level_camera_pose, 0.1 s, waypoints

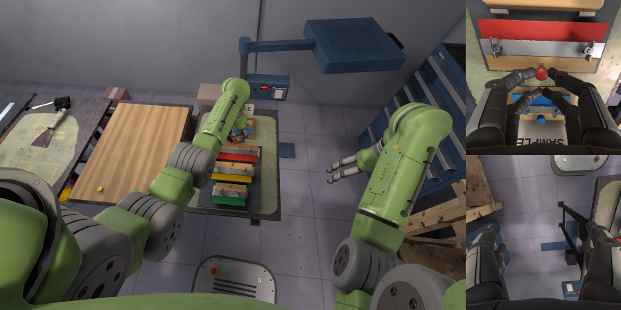R 374 575 273, 0 100 0, -99 0 17, 126, tips 18 -74 147, 18 74 147, -18 74 147, -18 -74 147. L 8 714 534, 0 100 0, -100 0 9, 15, tips 18 12 147, 18 -18 146, -18 -7 146, -18 5 146. Base. Camera 779, 0 85 53, 100 0 0
R593644318500600500401500517126t500500500i500500500m500500500r500500500 L502678383500600500400500509015t500500500i500500500m500500500r500500500 B500500500

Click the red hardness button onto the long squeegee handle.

L502680382500600500400500510000t500494498i500508497m500508497r500492496
